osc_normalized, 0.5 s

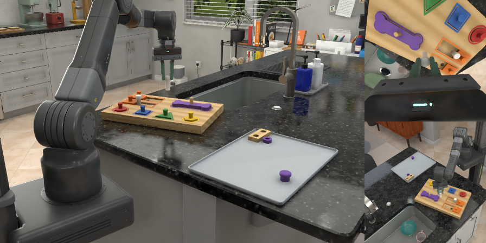R 627 376 149, 0 0 -100, -91 42 0, 22. Base. Camera -248 -881 531, 56 75 -35, 80 -60 -1

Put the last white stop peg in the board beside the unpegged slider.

[-0.162, 0.622, -0.132, 0.000, 0.000, 0.000, 1.00, 0.000, 0.000, 0.000]
